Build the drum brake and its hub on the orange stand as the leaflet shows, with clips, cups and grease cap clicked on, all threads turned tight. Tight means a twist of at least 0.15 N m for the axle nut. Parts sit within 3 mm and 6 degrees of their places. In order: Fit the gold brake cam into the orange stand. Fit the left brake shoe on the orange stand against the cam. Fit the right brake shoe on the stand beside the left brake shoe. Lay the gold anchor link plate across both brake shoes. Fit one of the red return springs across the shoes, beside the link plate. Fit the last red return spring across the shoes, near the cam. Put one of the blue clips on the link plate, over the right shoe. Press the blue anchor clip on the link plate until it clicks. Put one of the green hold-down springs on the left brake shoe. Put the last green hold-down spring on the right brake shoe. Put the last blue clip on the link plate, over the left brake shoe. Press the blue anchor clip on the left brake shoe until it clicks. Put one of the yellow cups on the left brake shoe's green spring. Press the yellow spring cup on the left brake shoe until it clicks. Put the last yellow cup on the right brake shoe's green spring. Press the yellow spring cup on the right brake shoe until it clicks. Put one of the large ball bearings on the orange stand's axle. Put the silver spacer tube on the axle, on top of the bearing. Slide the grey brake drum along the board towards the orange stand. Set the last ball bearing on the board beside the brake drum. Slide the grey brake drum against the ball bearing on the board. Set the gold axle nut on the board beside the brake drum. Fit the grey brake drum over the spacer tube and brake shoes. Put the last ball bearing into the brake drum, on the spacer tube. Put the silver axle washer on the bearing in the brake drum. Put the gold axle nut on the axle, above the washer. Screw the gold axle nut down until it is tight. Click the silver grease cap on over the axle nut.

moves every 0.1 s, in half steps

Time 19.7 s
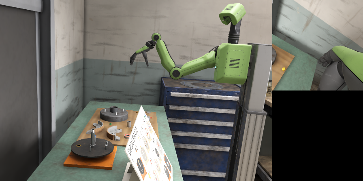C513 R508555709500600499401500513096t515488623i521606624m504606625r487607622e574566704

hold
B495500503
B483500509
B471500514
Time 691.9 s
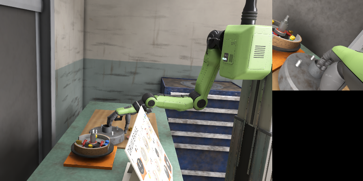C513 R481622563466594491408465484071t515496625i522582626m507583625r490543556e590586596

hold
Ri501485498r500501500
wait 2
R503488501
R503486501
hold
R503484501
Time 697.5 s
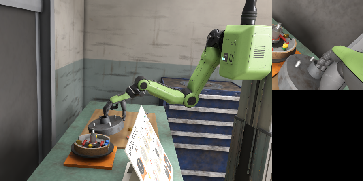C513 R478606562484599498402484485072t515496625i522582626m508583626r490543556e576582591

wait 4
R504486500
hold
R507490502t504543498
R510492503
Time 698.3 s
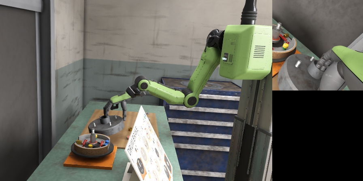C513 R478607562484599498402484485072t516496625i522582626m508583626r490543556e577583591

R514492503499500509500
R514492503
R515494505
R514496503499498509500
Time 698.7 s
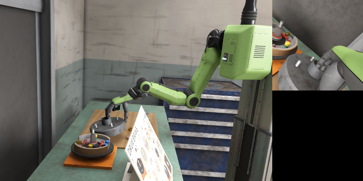C513 R480608563483598498403483485072t517496625i522582626m508583626r490543556e580584592

R516498502
R519498503499498509500t501543498
R517496504
R517496504499500509500
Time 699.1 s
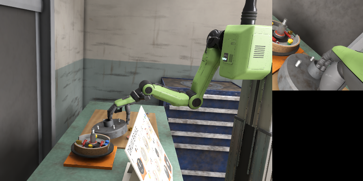C513 R483611563481598497403480483072t517496625i522582626m508583626r490543556e584585594

R517498504499500509500
R517498504499500509500
R517496504499500509500
R515494505499500509500
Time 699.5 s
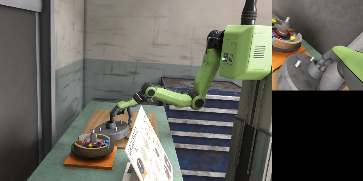C513 R486614564479598497404479483072t517496625i522582626m508583626r490543556e588586595

R515494505499500509500
R514496503499498509500
R510494503
R507492502499500509500t500543498
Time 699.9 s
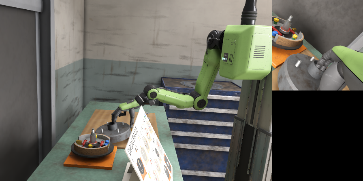C513 R488616564477597497404477482072t517496625i522582626m508583626r490543556e591587596

R505492502497500510500
R505494502497500510500
R506494504498500512500
R508496503498498512500
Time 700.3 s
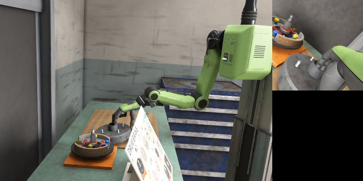C513 R488617564474597495405474482072t516496625i522582626m508583626r490543556e593587597

R508496503496500512500
R508496503496500512500
R506494504496500512500
R506494504498500512500
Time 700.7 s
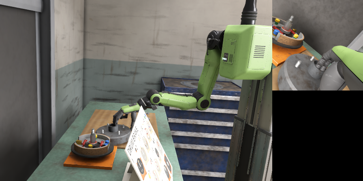C513 R489619565470595493407469482071t515496625i522582626m507583626r490543556e596587598

R505492502497500510500
R505494502
R503496503498500507500
R504498505498500507500
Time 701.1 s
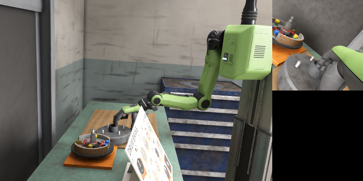C513 R490620565468594492407467482072t514496625i522582626m508583626r490543556e597587598

R504498505
R504500505t504542498m497482495
hold
R502500506
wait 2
R503502507
R503504507
R503508507t506542498
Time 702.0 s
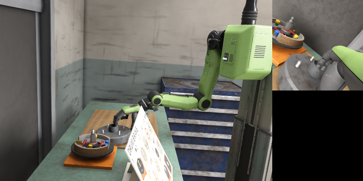C513 R490620564468594492407467482072t514497625i522583626m507584626r490543556e597587598

R504510509
R502514510
R502516510498500507500
R502518510
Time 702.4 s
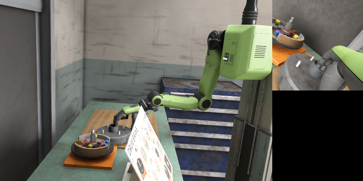C513 R490620564467594492408466482072t514497625i522583626m507584626r490543556e597587598

R502520510498500507500
R502520510
R503522512498500507500
hold
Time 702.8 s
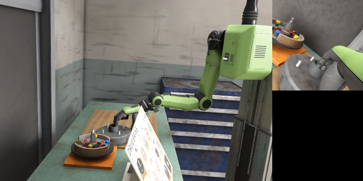C513 R490620564465593491408464481072t514497625i522584626m506585626r490543556e598587599

R500524511
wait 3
R502524510
R502526510
hold
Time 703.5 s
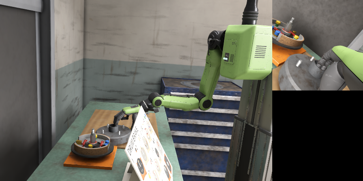C513 R490621564465593491409464481073t515497625i522584626m507585626r490543556e598587599

R502528510500500504500t506541498i502481497
R500530511
R500530511t502542498i500481498m499481495
R502530510
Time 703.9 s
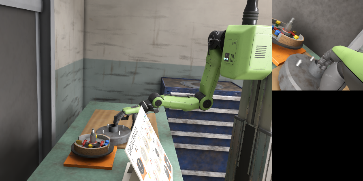C513 R490621565464593491409463481073t515497625i521585625m507585626r490543556e598587599

hold
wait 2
Rt502534500i501485499m499484497
Rt502529501i502487499m499486497
Rt501525501i502489499m499488497
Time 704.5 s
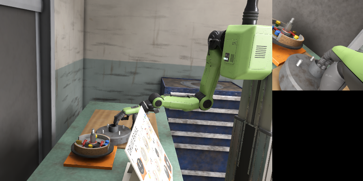C513 R490621565464593491409463482074t515497625i522586625m508585626r490543556e598587599

Rt501522502i501490500m499490498
Rt501520501i501491500
Rt501519502m498491499
Rt501518502i501491500
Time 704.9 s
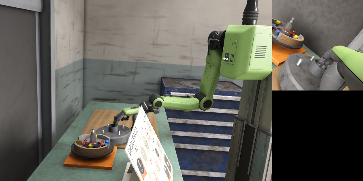C513 R490622565463592490410462482075t515496625i522586625m508586625r490543556e598588599

Rt501518502i501492500m498492499
Rt500517502
Ri501493500
Rt501521502i501491500m498490499
R501520508t501535500i500484499m498484497r500499501
R501516508t502543498i500481498m498481496r500499500
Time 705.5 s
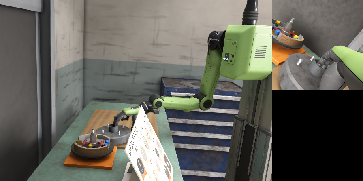C513 R490622565462592490410461481075t515496625i522586625m508586625r490543556e599587599

Rt502543498i500480498m498480496
Rr500500499
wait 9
R500514506
R500512506501500502500
R500508506
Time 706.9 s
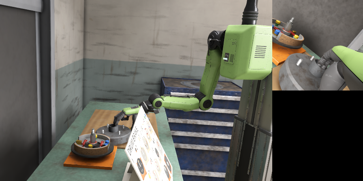C513 R490622565463592491409462481074t515496625i522585625m508585625r490543556e599587599

R500504506
R500500504499500503500
R500498504
R499494503500500504500
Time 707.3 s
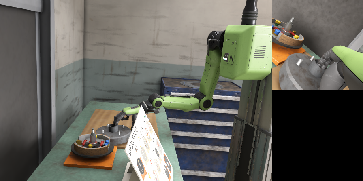C513 R490621565463593491409462481074t515496625i522585625m508585625r490543556e599588600

R499490503
R499488503498500507500
R501488502
R501486502
